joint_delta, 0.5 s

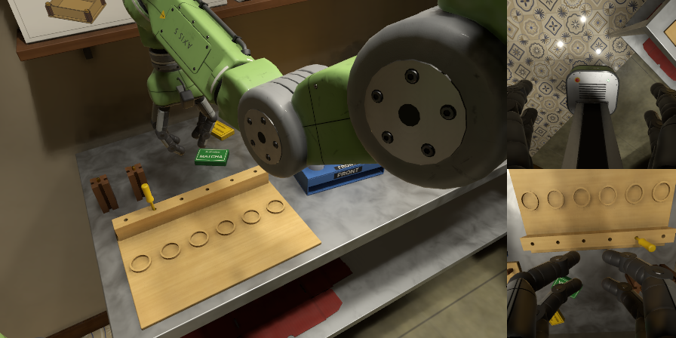R joints 30 26 20 65 123 144 45, 529 -454 176, -1 0 -100, 67 74 -1, 24, tips 18 -20 147, 18 20 147, -18 20 146, -18 -20 146. L joints -31 -34 86 61 119 149 -120, 389 15 218, 0 0 -100, 0 -100 0, 126, tips 18 74 147, 18 -74 147, -18 -74 147, -18 74 147. Torso joints 812. Base. Camera 178 0 554, 34 -70 -63, -92 -39 -6

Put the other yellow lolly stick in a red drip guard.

R408619370419627321700501t500500500i500500500m500500500r500500500 L499499501501499501501500 B500500500
